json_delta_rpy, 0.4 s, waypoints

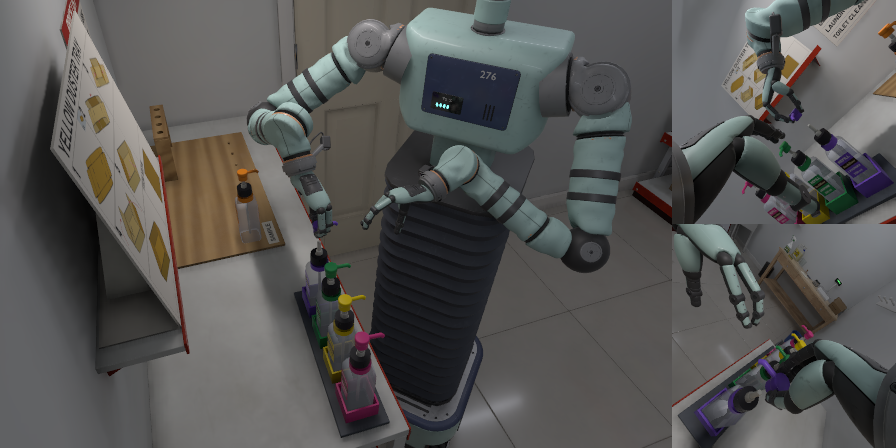R 408 -167 245, 0 1 -100, 57 82 1, 15, tips 13 23 104, 18 52 105, 3 50 105. L 325 -67 227, 47 -28 -84, -69 48 -55, 81, tips 13 10 103, 18 -86 105, 3 -89 105. Base. Camera 1042 192 879, -68 -34 -65, -46 89 1

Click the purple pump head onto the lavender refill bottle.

{"right": {"position": {"x": -2.1, "y": -0.1, "z": -23.6}, "rotation": {"roll": -1.3, "pitch": -1.2, "yaw": -0.5}, "grip": 0.00, "thumb": {"thumb_x": 1.0, "thumb_y": 11.8, "thumb_z": -2.9}, "index": {"index_x": -0.6, "index_y": -7.7, "index_z": -2.6}, "middle": {"middle_x": 0.3, "middle_y": -3.6, "middle_z": -1.6}}, "left": {"position": {"x": 12.0, "y": -51.5, "z": -8.8}, "rotation": {"roll": 0.1, "pitch": 0.1, "yaw": -0.8}, "thumb": {"thumb_x": -0.1, "thumb_y": -0.2, "thumb_z": 0.1}, "index": {"index_x": 0.1, "index_y": -3.0, "index_z": -0.8}, "middle": {"middle_x": 0.1, "middle_y": -0.3, "middle_z": -0.5}}}
